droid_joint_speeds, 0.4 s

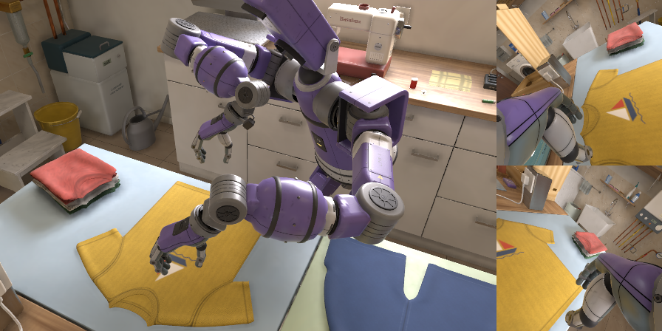R joints 144 20 -98 131 -92 106 -35, 385 -48 157, 0 0 -100, 79 -62 0, 49, tips 15 15 124, 21 79 126, 4 80 125, -12 80 122. L joints 113 52 -69 85 88 -68 -5, 615 225 151, -1 0 -100, -80 60 1, 50, tips 15 -14 124, 21 -79 125, 4 -79 125, -12 -80 122. Torso joints 390. Base. Camera 815 784 850, -43 -66 -61, -84 55 0

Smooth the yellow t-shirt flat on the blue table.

[-0.25, -0.61, -0.14, -0.33, 0.13, 0.06, 0.75, 0.48, 0.000, 0.000, 0.000, 0.000, 0.000, 0.000, 0.000, 0.000, 0.000, 0.000, 0.000, 0.000, -0.22, -0.19, 0.07, -0.50, 0.25, 0.07, -0.87, 0.48, 0.000, 0.000, 0.000, 0.000, 0.000, 0.000, 0.000, 0.000, 0.000, 0.000, 0.000, 0.000, 0.000, 0.000, 0.000, 0.000]
